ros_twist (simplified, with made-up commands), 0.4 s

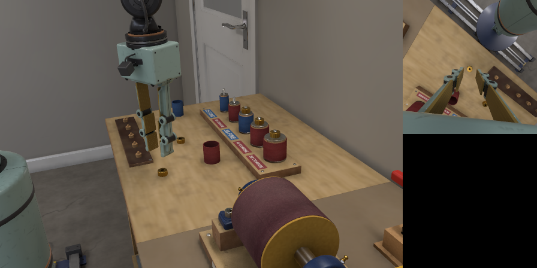R -47 -452 889, 0 0 -100, 86 51 0, 41. Base. Camera -930 -314 1300, 88 -24 -41, -29 -95 -6

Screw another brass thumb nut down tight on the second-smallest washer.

twist: {linear: {x: 0.000, y: -0.002, z: -0.056}, angular: {x: 0.00, y: 0.00, z: 0.00}}
gripper: {position: 0.041}
cmd_vel: {linear: {x: 0.000, y: 0.000}, angular: {z: 0.000}}
